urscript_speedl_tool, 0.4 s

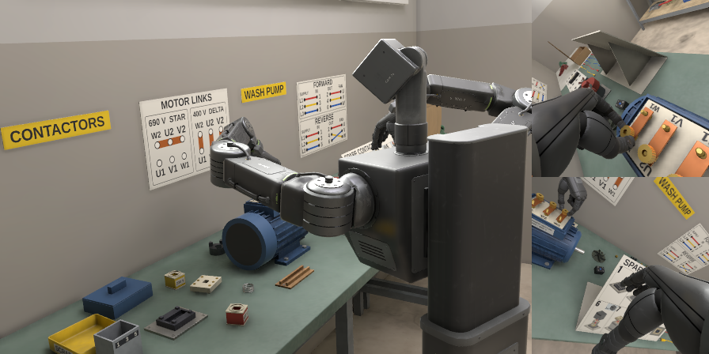R 327 298 1490, 0 100 0, -55 0 84, 81, tips 13 -10 103, 18 89 104, 3 90 105, -11 90 102, -24 88 86. L -8 399 1542, 0 100 -1, -78 -1 -62, 5, tips 14 -26 104, 13 -51 105, 6 -37 54, -8 -34 49, -18 -34 45. Base. Camera 599, -2 23 97, 100 7 0

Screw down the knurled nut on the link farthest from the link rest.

speedl(in_tool([0.000, 0.000, 0.000, 0.00, 0.00, 0.00]), a=5) # right
rq_move(0) # right
set_thumb([0.000, 0.000, 0.000]) # right
set_index([0.000, 0.000, 0.000]) # right
set_middle([0.000, 0.000, 0.000]) # right
set_ring([0.000, 0.000, 0.000]) # right
set_little([0.000, 0.000, 0.000]) # right
speedl(in_tool([0.001, -0.001, 0.001, 0.01, 0.00, 0.06]), a=5) # left
rq_move(255) # left
set_thumb([0.000, 0.000, 0.000]) # left
set_index([0.000, 0.000, 0.000]) # left
set_middle([0.000, 0.000, -0.004]) # left
set_ring([0.000, -0.002, -0.002]) # left
set_little([-0.001, -0.002, -0.002]) # left
set_base([0.000, 0.000, 0.000])
